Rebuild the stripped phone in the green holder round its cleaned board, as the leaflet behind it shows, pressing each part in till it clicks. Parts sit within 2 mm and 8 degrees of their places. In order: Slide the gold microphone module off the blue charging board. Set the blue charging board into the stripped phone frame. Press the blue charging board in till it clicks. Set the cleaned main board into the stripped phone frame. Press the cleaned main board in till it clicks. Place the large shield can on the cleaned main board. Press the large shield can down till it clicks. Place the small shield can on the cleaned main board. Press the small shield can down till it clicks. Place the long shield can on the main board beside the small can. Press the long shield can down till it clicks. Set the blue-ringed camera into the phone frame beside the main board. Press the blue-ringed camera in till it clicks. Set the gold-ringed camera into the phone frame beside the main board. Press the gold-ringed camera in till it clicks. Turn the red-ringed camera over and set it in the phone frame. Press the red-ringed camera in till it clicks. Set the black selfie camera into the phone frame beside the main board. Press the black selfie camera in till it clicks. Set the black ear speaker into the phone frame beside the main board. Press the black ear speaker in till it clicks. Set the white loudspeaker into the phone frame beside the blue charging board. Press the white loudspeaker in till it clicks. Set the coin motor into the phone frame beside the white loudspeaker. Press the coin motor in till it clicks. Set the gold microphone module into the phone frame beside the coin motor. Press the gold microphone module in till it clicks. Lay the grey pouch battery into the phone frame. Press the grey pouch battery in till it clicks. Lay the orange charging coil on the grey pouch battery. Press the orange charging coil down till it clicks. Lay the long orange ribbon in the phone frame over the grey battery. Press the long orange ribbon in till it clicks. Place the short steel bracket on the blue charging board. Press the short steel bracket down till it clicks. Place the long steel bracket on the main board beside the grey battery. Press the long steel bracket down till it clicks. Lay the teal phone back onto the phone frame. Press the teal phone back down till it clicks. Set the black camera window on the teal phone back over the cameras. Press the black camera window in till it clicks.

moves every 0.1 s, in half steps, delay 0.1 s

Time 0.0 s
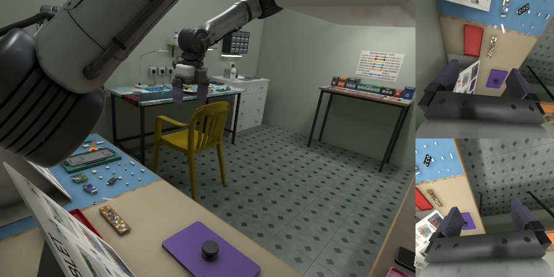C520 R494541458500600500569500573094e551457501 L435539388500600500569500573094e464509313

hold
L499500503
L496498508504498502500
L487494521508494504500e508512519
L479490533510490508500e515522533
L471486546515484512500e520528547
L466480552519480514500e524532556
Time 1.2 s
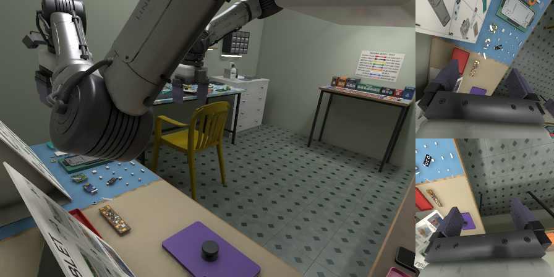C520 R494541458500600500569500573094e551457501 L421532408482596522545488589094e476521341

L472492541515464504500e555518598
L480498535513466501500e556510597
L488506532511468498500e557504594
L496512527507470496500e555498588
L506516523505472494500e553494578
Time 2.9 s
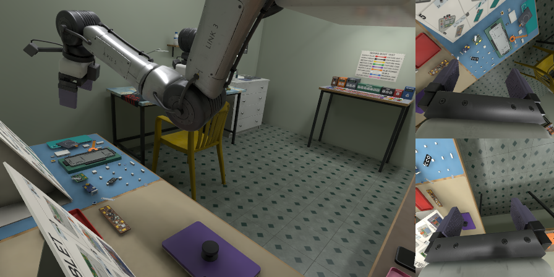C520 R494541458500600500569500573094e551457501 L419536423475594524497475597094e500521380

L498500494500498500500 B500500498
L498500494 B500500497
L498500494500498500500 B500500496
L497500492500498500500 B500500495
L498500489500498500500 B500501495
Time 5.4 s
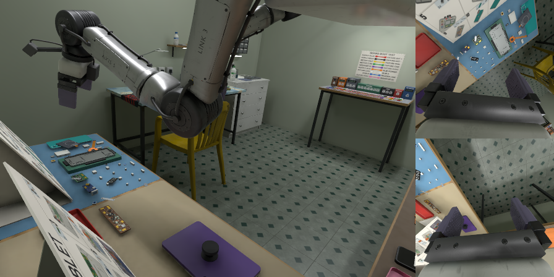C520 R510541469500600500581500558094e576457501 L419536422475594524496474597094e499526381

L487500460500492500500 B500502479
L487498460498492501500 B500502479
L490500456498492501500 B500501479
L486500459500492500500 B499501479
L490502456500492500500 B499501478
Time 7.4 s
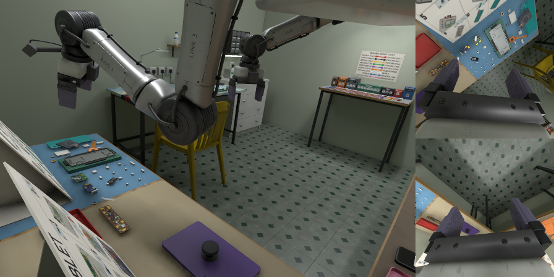C520 R543541481500600500596500527094e616457488 L419536422475594524497475597094e497531383

L485500450500490500500 B499502474
L486500447500490500500 B499502473
L484500448500490500500 B499501473
L484500448500490500500 B499501474
L485500450500490500500 B499502474
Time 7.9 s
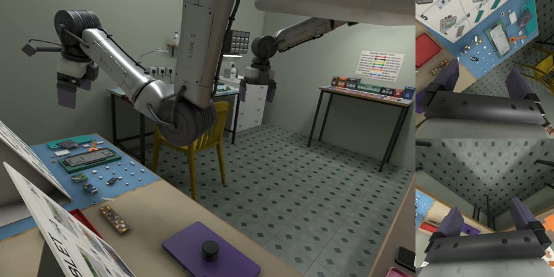C520 R553541482500600500598500517094e627457482 L419536422475594524497475597094e497532383

L483500451500488500500 B499502474
L484500448500488500500 B499502474
L487500449498490501500 B499501474
L483500451498490501500 B498501474
L485502450500490500500 B499501474
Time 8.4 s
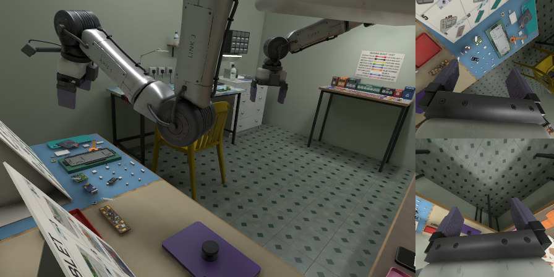C520 R563541482500600500600500508094e636457474 L419536422475594523497475597094e496532384

L486500451500490500500 B499502474
L486498454500490500500 B499502475
L485500452499490498500 B498501475
L483500451500490500500 B498501475
L485502452500490500500 B499501475
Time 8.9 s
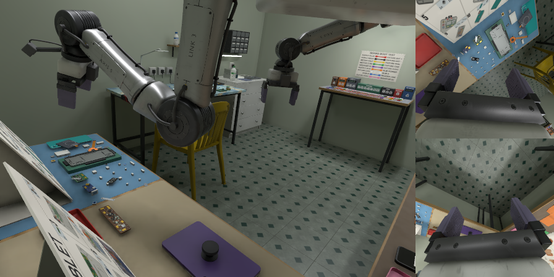C520 R573541480500600500600500499094e645457466 L419536422475594523496475597094e496532384

L484500455500490500500 B499501476
L484500455500490500500 B499501477
L486500454500490500500 B499501477
L485500457500490500500 B499501477
L488500457500492500500 B499501477
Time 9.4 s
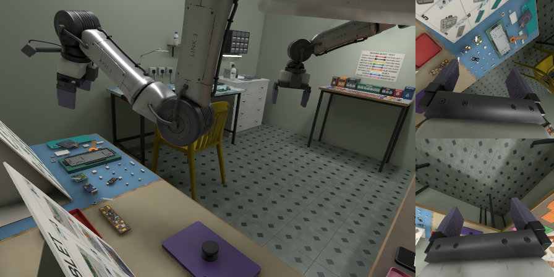C520 R582541478500600500599500490094e653457458 L419536422475594524496475597094e496533385

L486500459500492500500 B498501478
L486500459498490501500 B498501479
L487500460498490501500 B499501479
L486498461500492500500 B499501479
L489500462500492500500 B499501480
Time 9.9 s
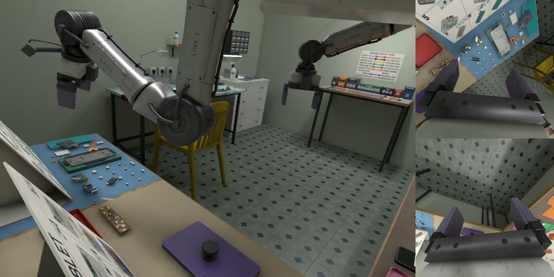C520 R590541476500600500598500482094e659457450 L419536422475594523496475597094e497532385

L489502462500492500500 B499501481
L488500465500492500500 B499501481
L488500465500494500500 B499500481
L486500466500494500500 B499500482
L489502466500492500500 B499501483
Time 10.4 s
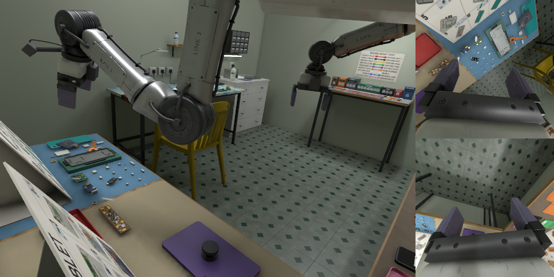C520 R597541473500600500597500475094e664457443 L419536422475594524497475597094e497532385

L490498471500492500500 B499501484
L490498471500494500500 B499500484
L491500472500496500500 B499500485
L491502472500494500500 B499501486
L490500475500494500500 B499501487
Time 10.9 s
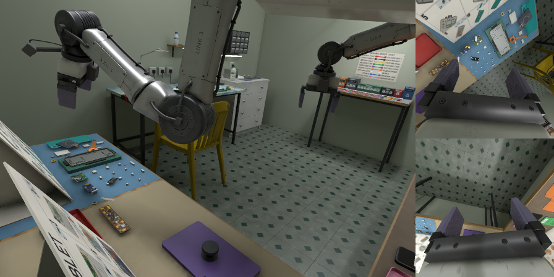C520 R603541470500600500595500470094e668457437 L419536422475594524497475597094e497532385

L490500475500494500500 B499500487
L491500477500496500500 B500500488
L493500478500496500500 B500500488
L492500481500496500500 B499500489
L497502481500496500500 B499501490
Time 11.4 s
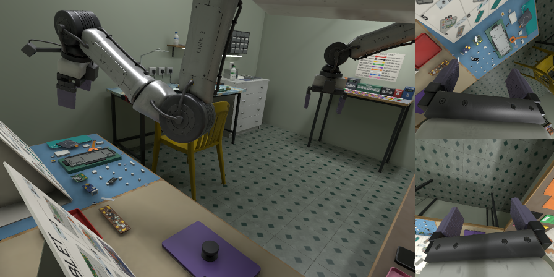C520 R607541468500600500594500465094e671457431 L419536422475594524496474597094e497532385

L493500483500496500500 B499501491
L491498487500496500500 B500500492
L494500485 B500500493
L497500488500498500500 B500500494
L496500491 B499500494
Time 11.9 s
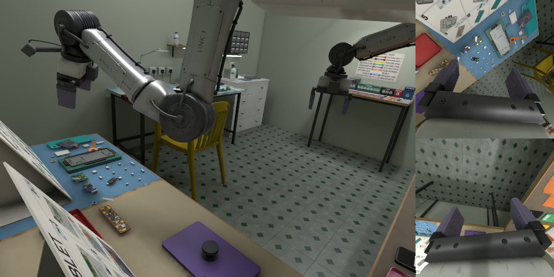C520 R610541467500600500593500463094e672457428 L419536422475594524497475597094e497531385

L498500489500498500500 B499500495
L497500492500498500500 B500500496
L498500494 B500500497
L498500497500498500500 B500500497
hold
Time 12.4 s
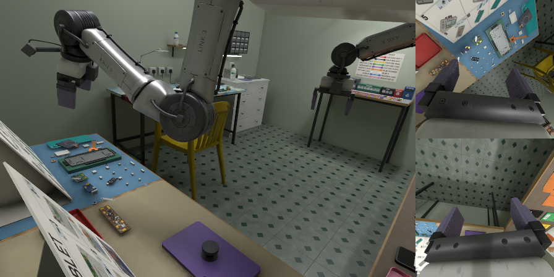C520 R612541466500600500592500461094e673457426 L419536422475594524497475597094e498531385

L499500498
L500500500
hold
hold
hold
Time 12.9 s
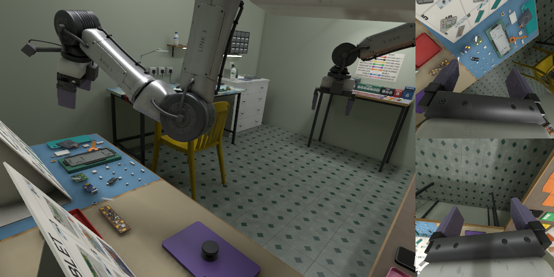C520 R612541465500600500592500461094e673457426 L419536422475594524496475597094e497531385

hold
L498500501
L495498503499500503500e500502510
L487494506499500506500e499502527
L480490509498500508500e498504543
L473486511498498511500e496504558
L469484511495498513500e496502573
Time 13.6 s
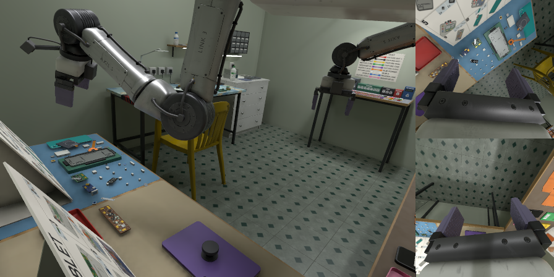C520 R612541465500600500592500461094e673457426 L416534423471593523497475597094e497532394

L467482508493496514500e496498587
L466480506492494513500e494492598
L470482501491494508500e494486608
L473486496489494505500e493478614
L482492491487492502500e492470617
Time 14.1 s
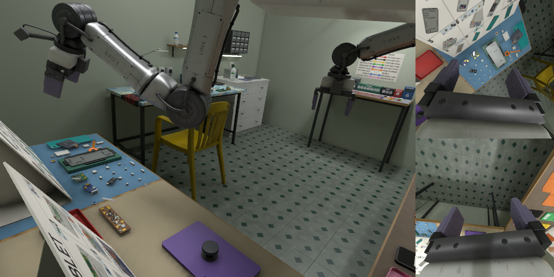C520 R612541465500600500592500461094e673457426 L407530425461591516496481598094e495529419

L492496488485492496500e490460618
L501500487486492490500e488450614
L511506488487494485500e488442610
L521512488488496479500e486438601
L529516493490500475500e484436591
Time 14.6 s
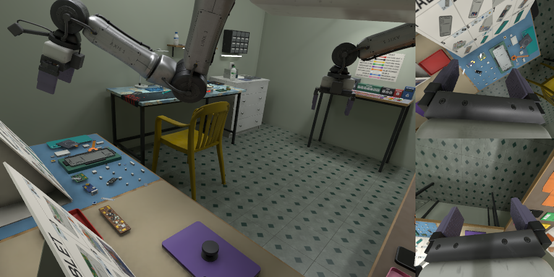C520 R612541465500600500592500461094e673457426 L407530422468595503489493599094e492516448

L535518495494502473500e483436579
L539520497495504472500e486438568
L539518500496504473500e486442558
L537514504499504477500e487450545
L531510506499504481500e489460534
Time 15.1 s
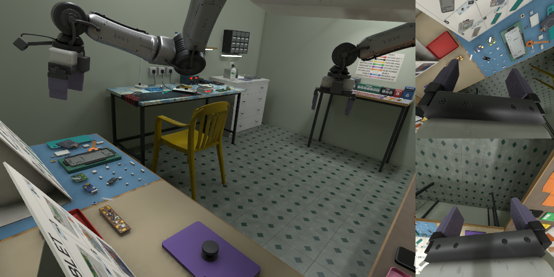C520 R612541465500600500592500461094e673457426 L416535421490600500491500600094e488501465

L524508503500504486500e491470523
L516506502500504490500e493482514
hold
L501500502
hold
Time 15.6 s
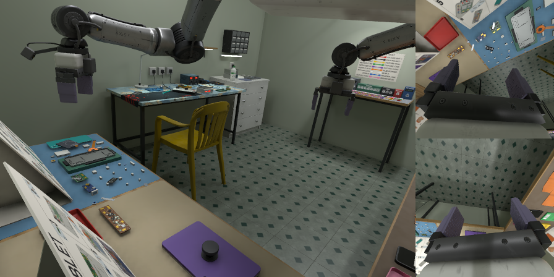C520 R612541465500600500592500461094e673457426 L421536422500600500494500600094e487497469

hold
hold
R500504500 L500504500
R500512500e500512500 L500512500e500510500
R500522500e500522500 L500522500e500522500
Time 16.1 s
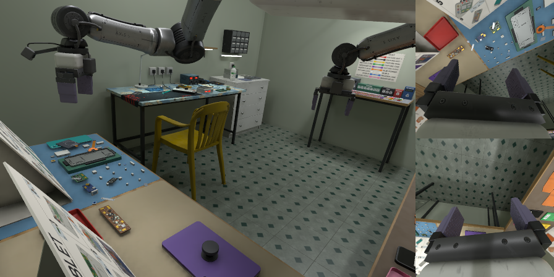C520 R612542465500600500592500461094e673458426 L421537422500600500494500600094e487497468

R500532500e500534500 L500532500e500534500
R500540500e500540500 L500542500e500540500
R500550500e498548501 L500552500e502546499
R500554500e498550501 L500552500e502546499
R500550500e498548501 L500548500e502546499
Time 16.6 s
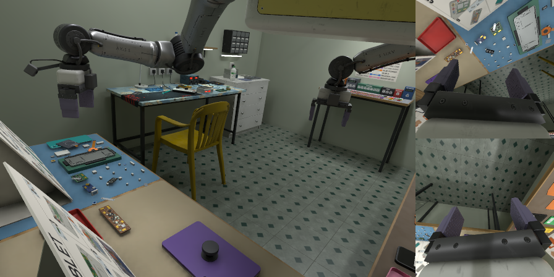C520 R612553465500600500592500461094e673469426 L421549422500600500494500600094e488508468

R500544500e500544500 L500544500e500544500
R500542500e500544500 L500544500e500544500
R500544500e500544500 L500544500e500544500
R500546500e500544500 L500544500e500544500
R500542500e500542500 L502542499e500544500
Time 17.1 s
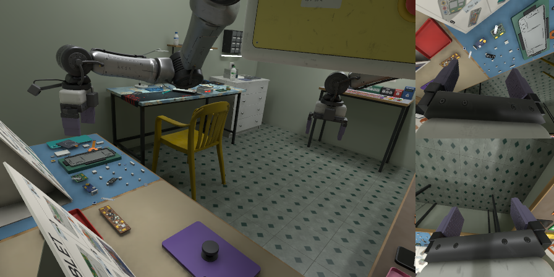C520 R612565465500600500592500461094e672481426 L421561422500600500494500600094e488520468

R500540500e502542499 L500542500e500544500
R500542500e502544499 L500542500e500544500
R500546500e500544500 L500544500e500544500
R500544500e500544500 L500544500e500544500
R500542500e500544500 L500544500e498544501
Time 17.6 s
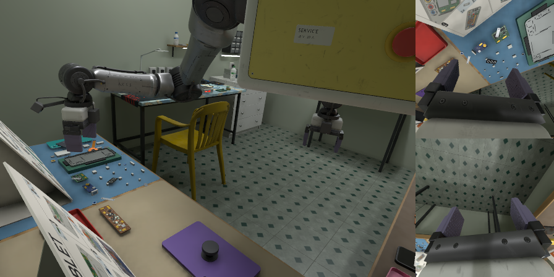C520 R612577465500600500592500461094e672492426 L421572422500600500494500600094e488531468

R500544500e500544500 L500544500e498544501
R500544500e500544500 L500544500e499544498
R500542500e500542500 L500542500e499544498
R500542500e500542500 L500542500e499544498
R500544500e500544500 L500544500e500544500
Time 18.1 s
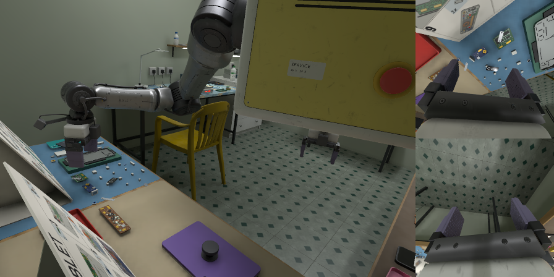C520 R612588465500600500592500461094e673504426 L421584422500600500494500600094e488543468

R500540500e502542499 L500540500e498542501
R500530500e503534501 L500530500e497538502
R500518500e503522501 L500518500e497526502
R500508500 Le498510501
hold
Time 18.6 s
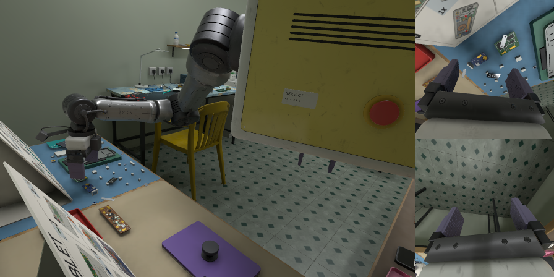C520 R612595465500600500592500461094e673511426 L421590422500600500494500600094e487551469

hold
hold
hold
L507510500500500483460
L513518501502500467460e464484500
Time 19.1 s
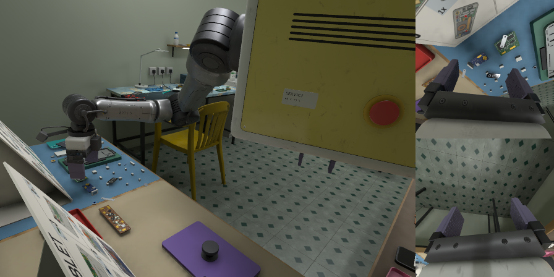C520 R612595465500600500592500461094e673511426 L422591422504600500494500600094e486551468

L513522501501498463460e453468505
L514522503504498466460e452464508
L514518503502500474460e463470506
L510512500500500483460e476480504
L504506499500500493461e487488502
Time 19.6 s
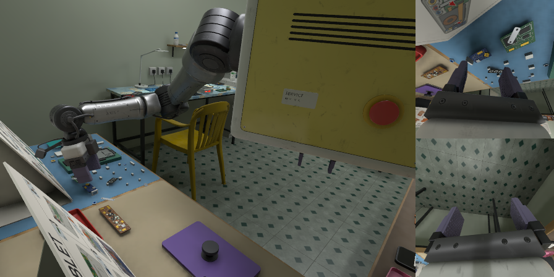C520 R612595465500600500592500461094e673511426 L425596422530595502493500600055e476543470

L500502500
hold
hold
hold
hold
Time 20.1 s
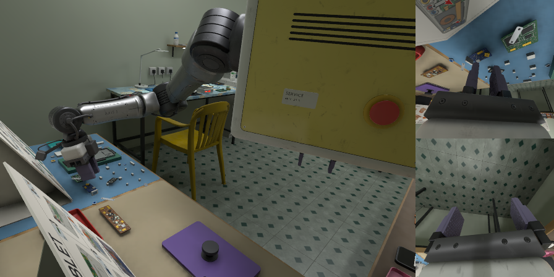C520 R612595465500600500592500461094e673511426 L425596422531595502493500600025e476543470

L500512500500500500490
L500522500
L500526500
L500522500
L500516500
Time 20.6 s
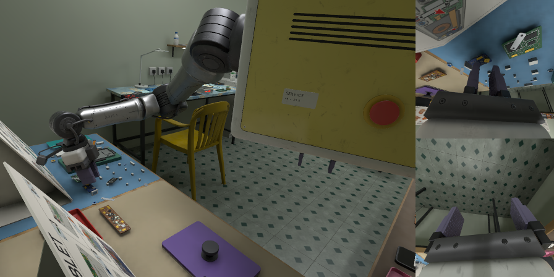C520 R612595465500600500592500461094e673511426 L425601422531595502493500600015e476544469

L500512500
L500510500
hold
L500502500
L500502500500500500493
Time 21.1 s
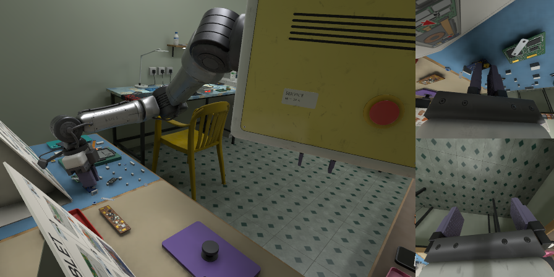C520 R612595465500600500592500461094e673511426 L425603422531595502493500600015e476545468

hold
hold
hold
hold
hold
hold
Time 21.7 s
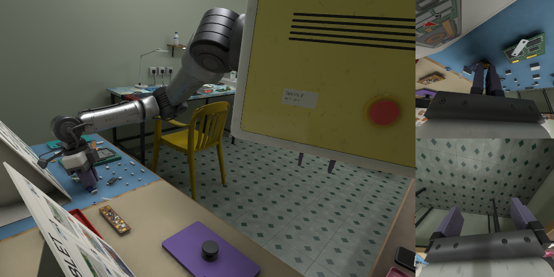C520 R612595465500600500592500461094e673511426 L425603422531595502493500600008e476545468

hold
L501492504
L501482512
L496480534
L493486558
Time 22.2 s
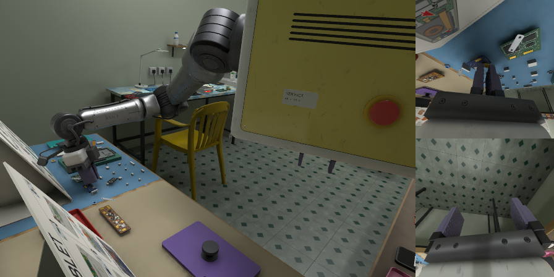C520 R612595465500600500592500461094e673511426 L425600425531595502493500600008e477543470

L494496562
L496504551
L497508531
L498506516
L499504506
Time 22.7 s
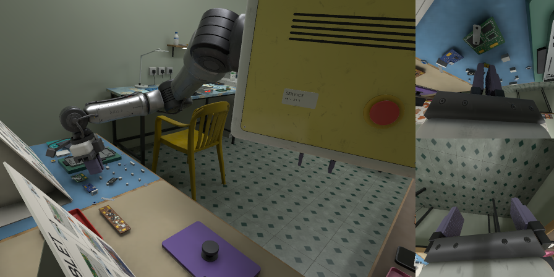C520 R612595465500600500592500461094e673511426 L423600436531595502493500600008e480540473

L499502503
hold
hold
L500508500
L500516500
L501518497
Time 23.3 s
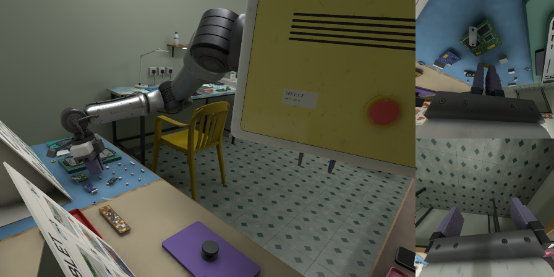C520 R612595465500600500592500461094e673511426 L423602437531595502493500600008e480541473

L500516500
L500512500
L500508500
L500504500
L500502500500500500503
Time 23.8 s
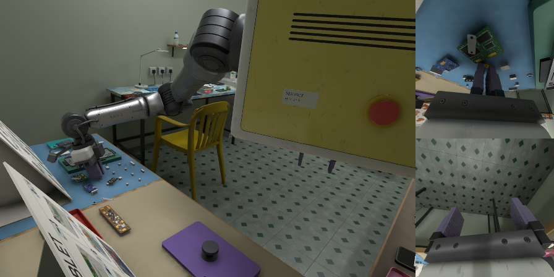C520 R612595465500600500592500461094e673511426 L423605436531595502493500600008e480542472

L500502500
hold
L500498500
L500496500
L500494500
hold
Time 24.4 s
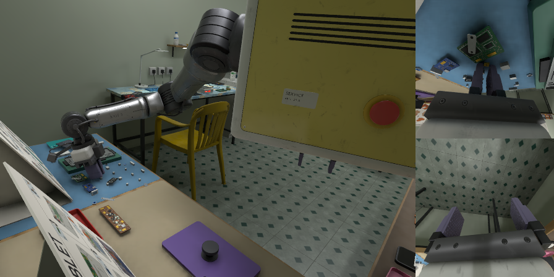C520 R612595465500600500592500461094e673511426 L423604436531595502493500600011e480542472

hold
hold
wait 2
L501486497501504502519
L500474493501510504500
L501470480500526510500
